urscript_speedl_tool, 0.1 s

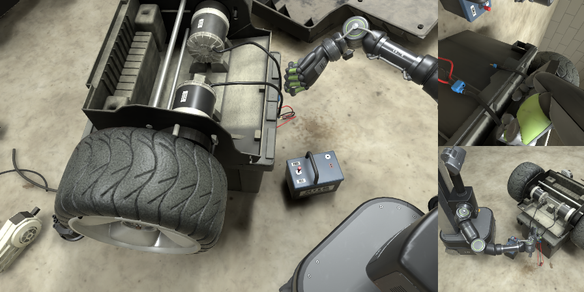R 108 784 628, -84 44 32, -28 14 -95, 18, tips 18 27 98, 20 73 98, 6 50 70, -12 46 63, -26 44 58. Camera 1119, -9 88 47, 99 10 0

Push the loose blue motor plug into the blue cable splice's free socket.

speedl(in_tool([-0.105, -0.057, 0.062, -0.21, 0.08, 0.28]), a=5)
rq_move(201)
set_thumb([0.000, 0.000, 0.000])
set_index([0.000, 0.000, 0.000])
set_middle([0.000, 0.000, 0.000])
set_ring([0.000, 0.000, 0.000])
set_little([0.000, 0.000, 0.000])
